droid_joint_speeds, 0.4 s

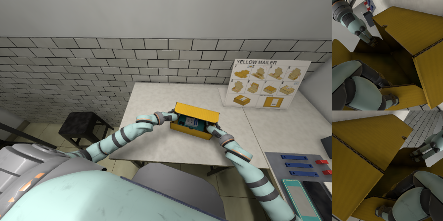R joints 5 33 -35 116 5 -20 -48, 454 -110 958, 98 -4 -20, 4 100 3, 0, tips 15 34 103, 17 43 105, 7 44 104. L joints 6 31 -32 121 24 -34 -54, 447 100 974, 95 1 -33, -3 100 -4, 0, tips 13 -37 104, 18 -45 105, 3 -48 104. Torso joints 337. Base. Head 18 51. Camera 84 24 1459, 57 20 -80, 32 -95 -1

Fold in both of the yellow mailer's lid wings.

[-0.04, -0.04, 0.02, -0.02, -0.07, 0.07, -0.03, 1.00, 0.000, 0.000, 0.000, 0.000, 0.000, 0.000, -0.001, 0.003, 0.000, -0.02, 0.00, 0.00, -0.01, -0.03, 0.04, -0.02, 1.00, 0.000, 0.000, 0.000, 0.000, 0.000, 0.000, 0.000, 0.000, 0.000, 0.000, 0.000, 0.000, 0.000, 0.00, 0.00]
